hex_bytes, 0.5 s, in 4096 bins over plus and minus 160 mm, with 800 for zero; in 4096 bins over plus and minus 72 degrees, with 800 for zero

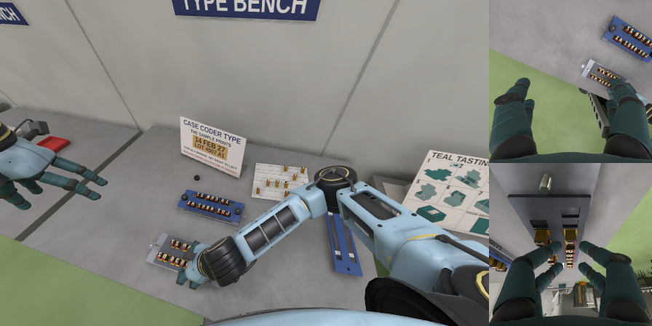R -158 558 102, -54 83 11, -24 -3 -97, 24, tips 19 -20 131, 19 20 131, -19 20 131, -19 -20 131. L -389 303 189, 0 100 0, 99 0 17, 112, tips 19 66 131, 19 -66 131, -19 -66 131, -19 66 131. Base. Camera 620, 0 74 67, 100 0 0

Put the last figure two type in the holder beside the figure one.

9124626628018117EDC9B800800800800800800800800800800800800800800800800800800000800800800800800800800800800800800800800800800
